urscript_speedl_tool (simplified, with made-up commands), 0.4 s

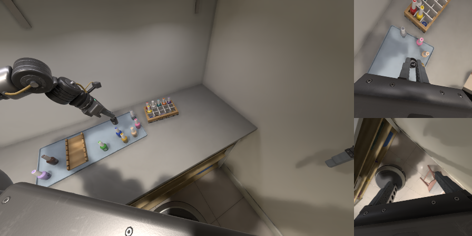R 565 386 140, 0 100 0, 98 0 -18, 110. L -336 431 416, 29 90 32, 75 0 -66, 15. Base. Head 10 48. Camera 614, 0 74 67, 100 0 0

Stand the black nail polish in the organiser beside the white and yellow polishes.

right: speedl(in_tool([0.000, 0.000, 0.000, 0.00, 0.00, 0.00]), a=5)
right: rq_move(0)
left: speedl(in_tool([0.219, 0.015, 0.093, 0.04, 0.01, -0.06]), a=5)
left: rq_move(255)
set_base([0.000, 0.000, 0.000])
set_head([0.00, 0.00])
